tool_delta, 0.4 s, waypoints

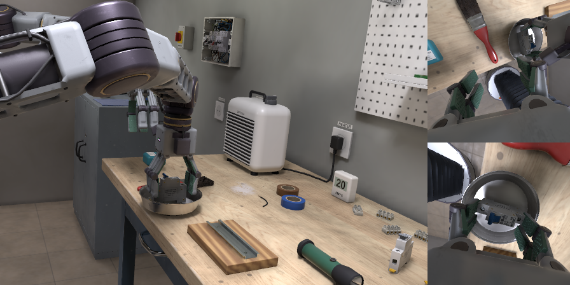R -67 347 990, -1 100 -1, 90 1 44, 81. L -164 234 1133, 14 95 -28, 41 -32 -85, 79. Camera 402, 2 22 97, 100 -9 0

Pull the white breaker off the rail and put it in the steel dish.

R500500500500500500515 L500500500500500500499
